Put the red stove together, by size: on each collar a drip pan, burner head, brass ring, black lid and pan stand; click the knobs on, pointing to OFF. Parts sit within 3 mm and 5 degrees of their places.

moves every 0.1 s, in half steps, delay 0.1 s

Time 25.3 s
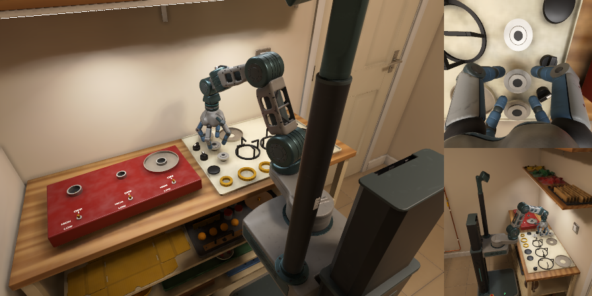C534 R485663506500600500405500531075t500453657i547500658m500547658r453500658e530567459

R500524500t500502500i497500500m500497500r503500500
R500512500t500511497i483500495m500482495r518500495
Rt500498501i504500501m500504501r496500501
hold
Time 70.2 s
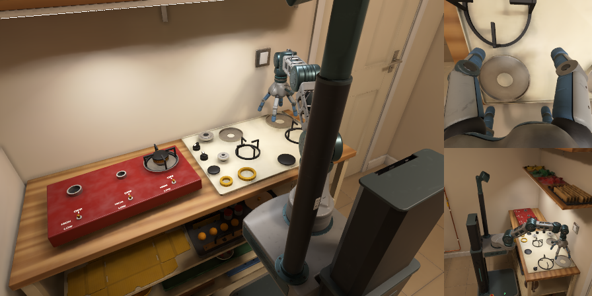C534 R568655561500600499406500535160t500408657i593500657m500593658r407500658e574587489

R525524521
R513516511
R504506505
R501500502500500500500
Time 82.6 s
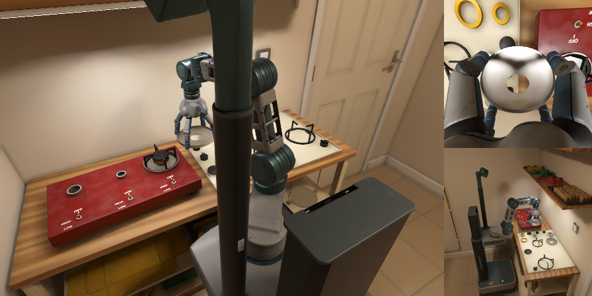C534 R469636479500600500405500530149t500415659i584500660m500584660r416500660e520562428

R498500497m503426492
R496498495m503426492
Rm503426492
Rm503426492r577501491
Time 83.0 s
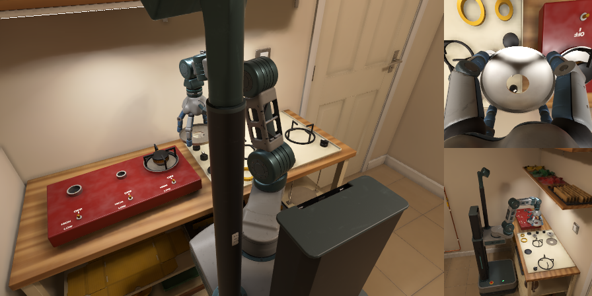C534 R471636483500600500406500533149t500415659i584500660m500584660r416500660e520562431

Rm503426492
Rm503426492
Rm503426492r577501491
R501500502i421501490m503426492r577501491
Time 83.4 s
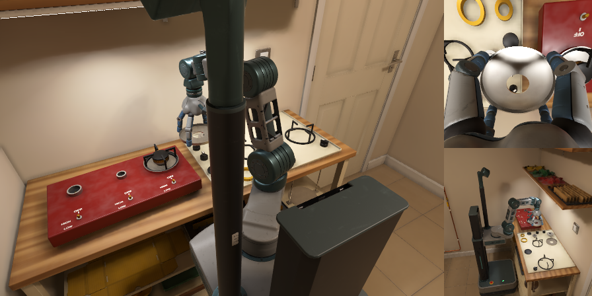C534 R471636483500600500406500533149t500415659i584500660m500584660r416500660e520562431

Ri421501490m503426492r577501491
Ri421501490m503426492r577501491
Ri421501490m503426492r577501491 B500500500
R490492493i421501490m503426492r577501491
R474482485i421501490m503426492r577501491
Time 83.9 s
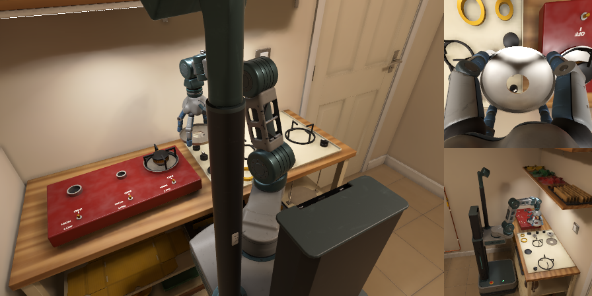C534 R471636483500600500406500533149t500415659i584500660m500584660r416500660e520562431

R447478472i421501490m503426493r577501491
R422484458i421501490m503426493r577501491
R405492449i421501490m503426493r577501491
R397498442i421501490m503426493r577501491
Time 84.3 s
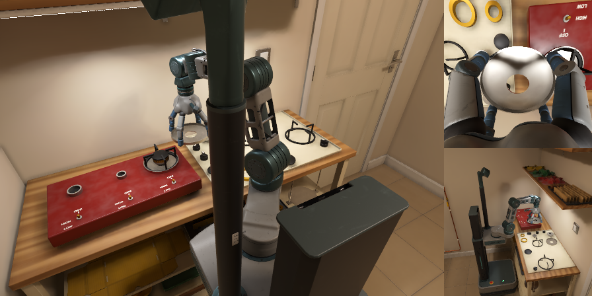C534 R463633479500600500406500533149t500415659i584500660m500584660r416500660e515562430

R394502441i421501490m504426493r577501491
R392506441i421501490m504426493r577501491
R393510442i421501490m504426493r577501491
R393510442t501555500i421501490m504426493r577501491
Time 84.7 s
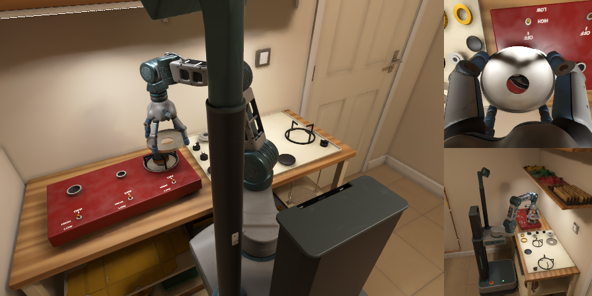C534 R439633465501600500406501533149t500415659i584500660m500584660r416500660e501564430

R394512441i421501490m504426493r577501491
R394514441i421501490m504426493r577501491
R394516441i421501490m504427493r577501491
R394516441i421501490m504427493r577501491e413532487
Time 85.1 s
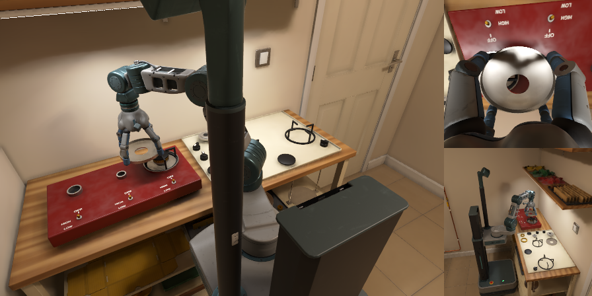C534 R416636453501600500406501533149t500415659i584500660m500584660r416500660e484567428

R394518441i421501490m504427493r577501491
R396520443i421501489m504427492r577501491
R396522443i421501489m504427492r577501491
R396526443i421501489m504427492r577501491
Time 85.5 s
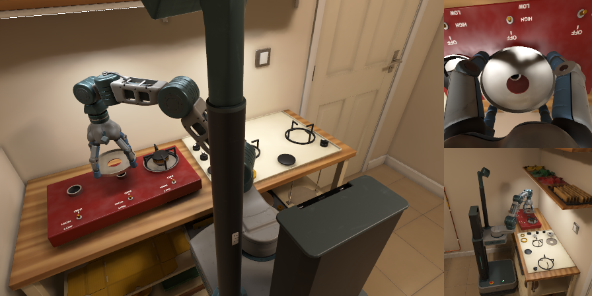C534 R394639441501600500406501533149t500415659i584500660m500584660r416500660e464574425

R404526447i421501490m504427493r577501492
R413528453i421501490m504427493r577501492
R427528462i421501490m504427493r577501492
R442526468i421501489m504427492r577501491
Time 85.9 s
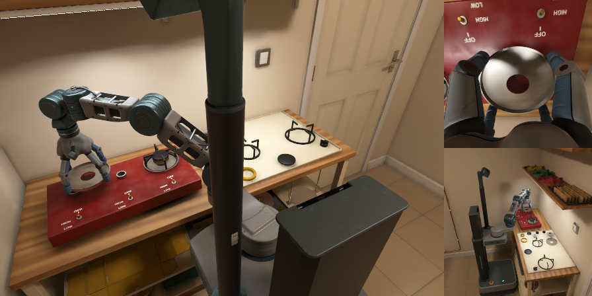C534 R374645429501600500406501533149t500415659i584500660m500584660r416500660e445584418

R459524478i421501489m504427492r577501491e462522476
R475522486i421501490m504427493r577501492
R488516494i421501490m504427493r577501492
Ri421501490m504427493r577501492
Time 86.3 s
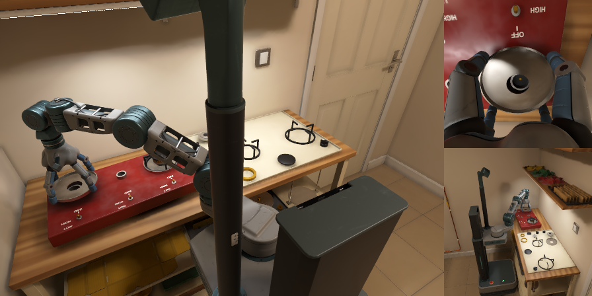C534 R364651424501600500406501533149t500415659i584500660m500584660r416500660e435590413

Ri421501490m504427493r577501492
Ri421501490m504427493r577501492
Ri421501490m504427493r577501492
Ri420501490m504427493r577501492
Ri420501490m504427493r577501492
Ri420501490m504427493r577501492
Ri420501490m504427493r577501492
Ri420501490m504427493r577501492
Ri420501490m504427493r577501492
Ri420501490m504427493r577501492
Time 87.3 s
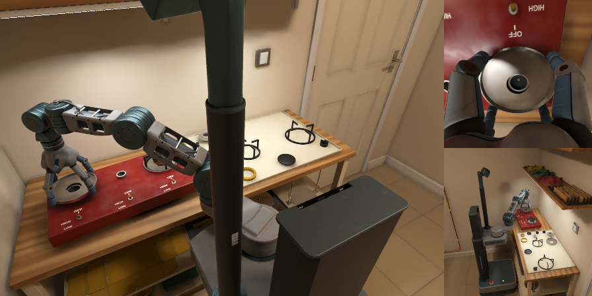C534 R364652424500600500406500533149t500415659i584500660m500584660r416500660e435590413

R499500498i420501490m504427493r577501492
Ri420501490m504427493r577501492
R499504498i420501490m504427493r577501492
R500508500i420501490m504427493r577501492
R500512500i420501490m504427493r577501492
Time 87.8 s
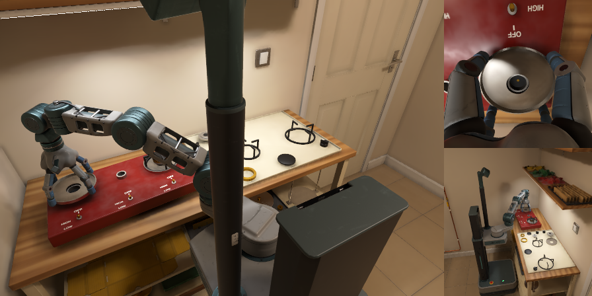C534 R364652424500600500406500533149t500415659i584500660m500584660r416500660e435590413

R500512500i420501490m504427493r577501492
R500510500i420501490m504427493r577501492
R500510500i420501490m504427493r577501492
R501512502i420501490m504427493r577501492
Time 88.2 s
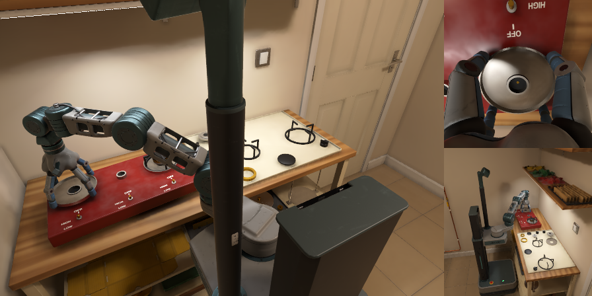C534 R363655424500600500406500533149t500415659i584500660m500584660r416500660e435591413

R501512502i420501490m504427493r577501492
Ri420501490m504427493r577501492
Ri420501490m504427493r577501492
R500502500i420501490m504427493r577501492
Ri420501489m504427493r577501491
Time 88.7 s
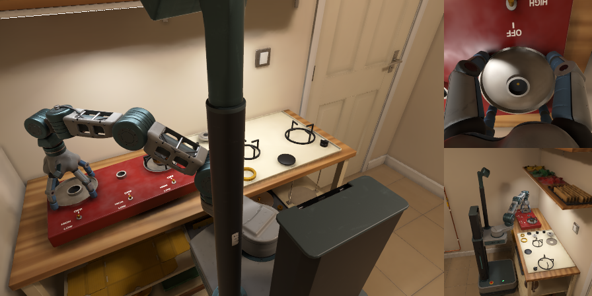C534 R363656424500600500406500533149t500415659i584500660m500584660r416500660e435591413

Ri420501489m504427493r577501491
Rt500531504i454501503m502459503r544501503
R502500499t500503501i496500501m500496501r504500501
R500498500t500498500i502500500m500502500r498500500
R500498500t500497500i503500500
hold
Ri500500501
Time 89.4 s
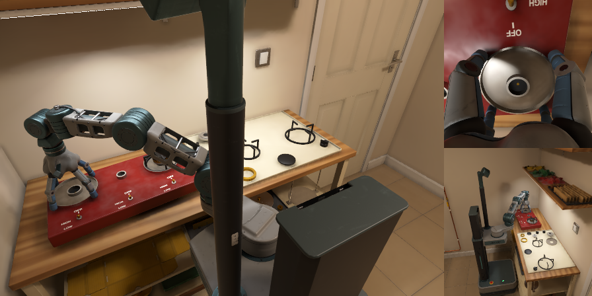C534 R363656424500600500406500533156t500411659i588500659m500587660r413500660e435591413

Rr501500501
R500498500m500498501
R505480504
R513460510t500502499i500500498m500501498r499500498
R534448532500498500500t500509499i493500498m500507497r505500497
R558448554t500509499
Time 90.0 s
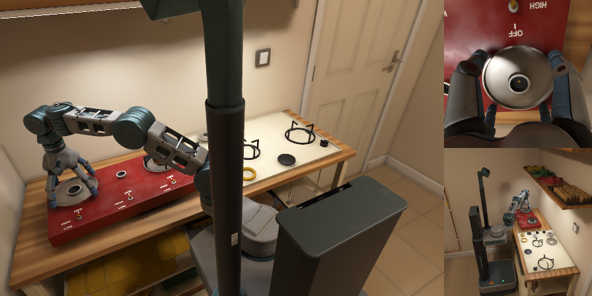C534 R364654424500600500406500533155t500412659i588500660m500586661r413500660e436590413

R575456571500498500500t500510499i492500498r507500498
R584466577t500510499i491500499r510500499
R588474579500498500500t500511500i490500500r511500500
R591480582t500512500i488500500r512500500
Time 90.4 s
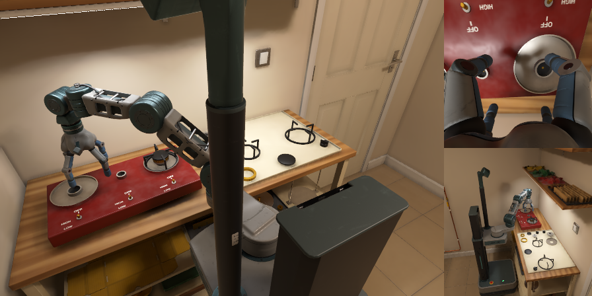C534 R379643438500600500405500532148t500425657i578500658m500592658r421500658e449580421

R592484584499498498500t500512500i488500500r512500500
R589488583t500512500i489500500r511500500
R589490583499498498500t500510500i489500500r512500500e569484539
R589492583502496499500t500505500i489500500r511500500e567488533
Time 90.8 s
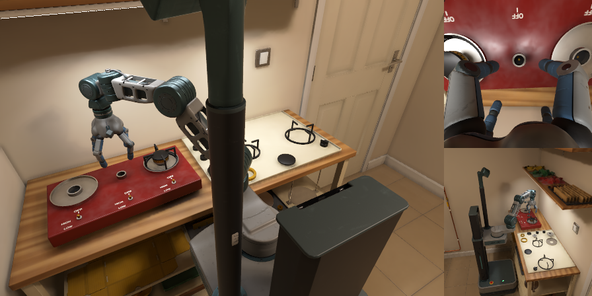C534 R397640455499600500405500530133t500440657i565500658m500593658r435500658e465574429

R590494585t500506499i491500499m500489503r509500499
R589498583500498500500t500525494i464500491m500455505r536500491
R589500583t500501500i498500500m500493499r502500500
R592500584499498498500m500499496r494500501
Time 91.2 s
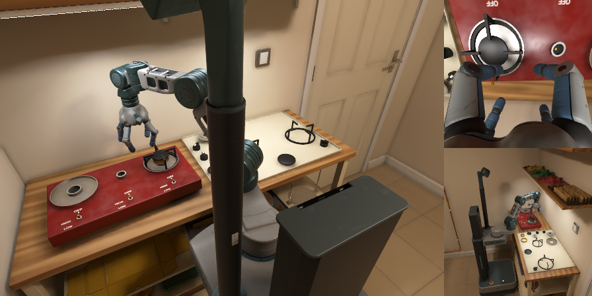C534 R416639473499600500404499528107t500453656i548500656m500579661r452500656e479571436

R591502582t500487503m500506495
R589506583502498499500m500496498
R589508583502498499500m500491499
R589510583500498500500m500489500
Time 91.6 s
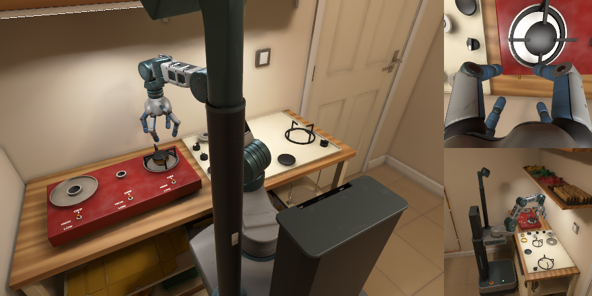C534 R435639491500600500404500527107t500447658i552500657m500574658r448500657e489570443

R588512582500498500500m500489500
R589516583m500489500
R588520582502498499500m500489500
R585526581t500515497i478500496m500479498r522500496
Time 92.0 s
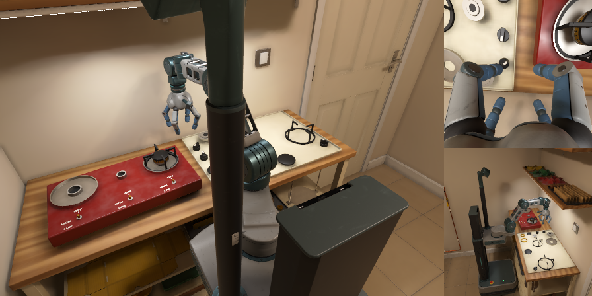C534 R452641506500600500403500525097t500447658i553500657m500563658r447500657e497573450

R578532572500498500500t500499500i501500500m500495500r499500500
R568536562t500496500i504500500r496500500e530530540
R549542546
R533546531503498500500m500503500
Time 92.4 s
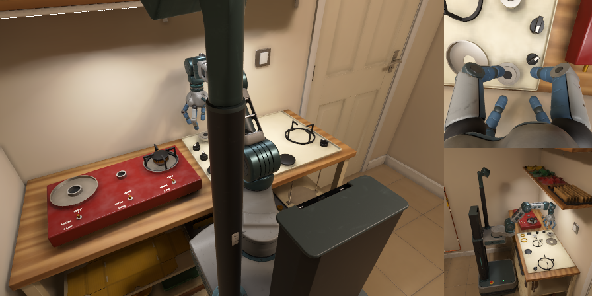C534 R470648523500600499403500524082t500449657i548500657m500551657r451500657e503578460

R515540514
R505532504
R500518500
hold
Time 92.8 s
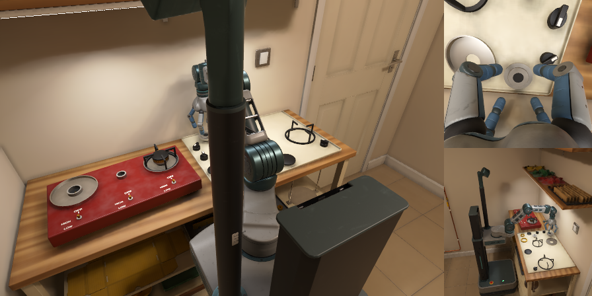C534 R475656528499600500403499523088t500446657i553500657m500553658r447500657e505581463

hold
hold
hold
R497518500
R497536500
